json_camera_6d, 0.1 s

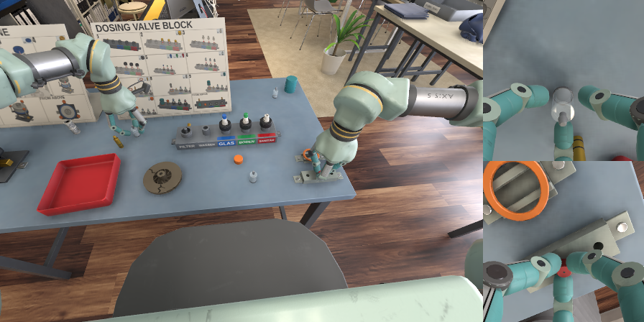R 223 29 552, 0 61 79, 60 64 -49, 8, tips 0 -11 146, 10 6 146, -11 6 145. L -360 -109 663, 0 61 79, 96 23 -18, 30, tips 0 23 146, 20 -12 147, -20 -12 146. Base. Head -6 52. Camera 488, 0 -61 -79
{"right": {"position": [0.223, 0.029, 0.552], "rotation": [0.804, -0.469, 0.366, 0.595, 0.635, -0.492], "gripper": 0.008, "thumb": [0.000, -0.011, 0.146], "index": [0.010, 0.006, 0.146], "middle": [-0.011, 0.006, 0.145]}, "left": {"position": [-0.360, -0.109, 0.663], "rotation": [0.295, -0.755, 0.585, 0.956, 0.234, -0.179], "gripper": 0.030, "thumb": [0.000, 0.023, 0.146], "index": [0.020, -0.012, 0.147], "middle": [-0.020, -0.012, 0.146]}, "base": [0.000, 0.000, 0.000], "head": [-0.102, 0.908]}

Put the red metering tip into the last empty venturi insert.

{"right": {"position": [0.223, 0.024, 0.546], "rotation": [0.804, -0.470, 0.365, 0.595, 0.635, -0.493], "gripper": 0.000, "thumb": [0.000, -0.002, 0.141], "index": [-0.002, -0.001, 0.138], "middle": [0.000, 0.000, 0.139]}, "left": {"position": [-0.360, -0.109, 0.662], "rotation": [0.295, -0.756, 0.585, 0.956, 0.234, -0.179], "gripper": 0.031, "thumb": [0.000, 0.023, 0.147], "index": [0.020, -0.012, 0.147], "middle": [-0.021, -0.012, 0.146]}, "base": [0.000, 0.000, 0.000], "head": [-0.100, 0.908]}
